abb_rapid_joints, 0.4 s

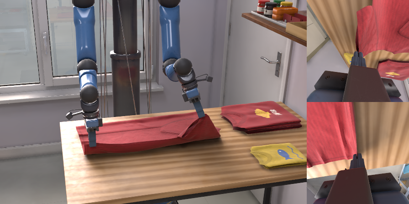R joints -3 29 67 1 -93 -97, 622 -188 76, 6 1 -100, 98 16 6, 2. L joints -1 23 93 -22 -103 -105, 606 283 185, 22 35 -91, -97 19 -16, 2. Torso joints 756. Base. Camera 2230 -127 944, -91 11 -39, 12 99 1
T_ROB_R: MoveAbsJ [-2.7,29.2,67.2,0.6,-92.9,-96.7], vmax, fine, tool0;
T_ROB_R: g_MoveTo 2.0;
T_ROB_L: MoveAbsJ [-1.4,23.2,93.2,-21.6,-102.5,-105.3], vmax, fine, tool0;
T_ROB_L: g_MoveTo 2.3;
Set_torso [755.6];
Set_base [0.0,0.0,0.0];

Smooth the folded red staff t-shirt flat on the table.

T_ROB_R: MoveAbsJ [-2.3,22.8,78.4,1.0,-93.6,-97.0], vmax, fine, tool0;
T_ROB_R: g_MoveTo 0.0;
T_ROB_L: MoveAbsJ [-4.6,14.2,108.1,-26.8,-103.7,-100.5], vmax, fine, tool0;
T_ROB_L: g_MoveTo 0.0;
Set_base [-0.1,0.1,0.0];
